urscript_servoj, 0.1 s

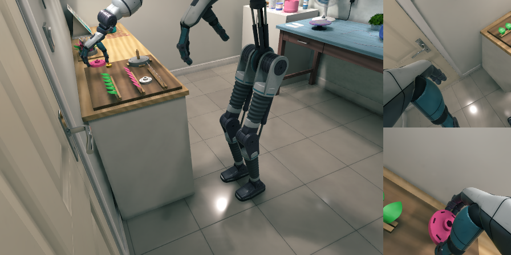R joints 85 70 -101 87 61 -31 37, 712 -538 898, 1 0 -100, 100 -2 1, 88, tips 21 4 153, 34 112 154, 9 112 154. L joints 91 89 -76 139 78 -80 51, 419 351 1148, -29 0 -96, -96 0 29, 119, tips 22 14 152, 30 -130 154, 6 -130 154. Torso joints 554. Base. Camera 780 1089 1398, -30 -77 -56, -91 41 -7
servoj([1.4804, 1.2222, -1.7541, 1.5225, 1.0726, -0.5478, 0.6451]) # right
rq_move(67) # right
set_thumb([0.021, 0.004, 0.153]) # right
set_index([0.034, 0.112, 0.154]) # right
set_middle([0.009, 0.112, 0.154]) # right
servoj([1.5907, 1.5452, -1.3334, 2.4222, 1.3623, -1.4024, 0.8921]) # left
rq_move(0) # left
set_thumb([0.022, 0.014, 0.152]) # left
set_index([0.030, -0.130, 0.154]) # left
set_middle([0.006, -0.130, 0.154]) # left
set_torso([0.554])
set_base([0.000, 0.000, 0.0000])

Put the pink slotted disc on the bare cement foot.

servoj([1.5128, 1.3051, -1.7384, 1.6001, 1.1615, -0.5686, 0.5226]) # right
rq_move(99) # right
set_thumb([0.021, 0.013, 0.154]) # right
set_index([0.033, 0.109, 0.155]) # right
set_middle([0.009, 0.106, 0.154]) # right
servoj([1.5904, 1.5443, -1.3337, 2.4238, 1.3611, -1.4034, 0.8942]) # left
